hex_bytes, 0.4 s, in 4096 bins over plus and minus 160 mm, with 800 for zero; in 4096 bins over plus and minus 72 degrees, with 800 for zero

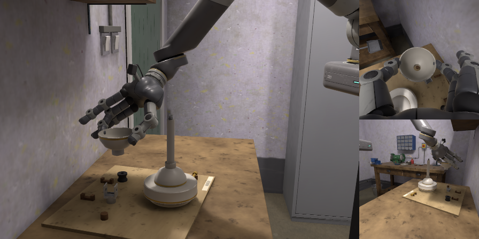R -154 256 891, -47 62 -63, -81 -2 59, 82, tips 0 -57 176, 30 99 175, 0 48 178, -30 97 175. Camera 482, 0 24 97, 100 -1 0

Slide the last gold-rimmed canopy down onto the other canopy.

8956883396C48338ED90B8008008008007D98088008008008007F4806
